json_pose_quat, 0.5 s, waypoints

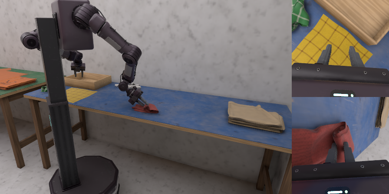R 434 -203 37, 57 -56 -60, 43 -42 80, 16. L 130 421 156, 8 46 -88, 94 -32 -8, 43. Base. Camera -232 -1310 576, 48 81 -35, 86 -51 0
{"right": {"position": [0.434, -0.203, 0.037], "rotation": [0.412, 0.825, 0.347, 0.171], "gripper": 0.016}, "left": {"position": [0.130, 0.421, 0.156], "rotation": [0.172, -0.794, -0.557, -0.170], "gripper": 0.043}, "base": [0.000, 0.000, 0.000]}

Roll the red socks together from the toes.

{"right": {"position": [0.424, -0.194, 0.039], "rotation": [0.413, 0.825, 0.346, 0.172], "gripper": 0.023}, "left": {"position": [0.129, 0.421, 0.156], "rotation": [0.171, -0.795, -0.557, -0.171]}}
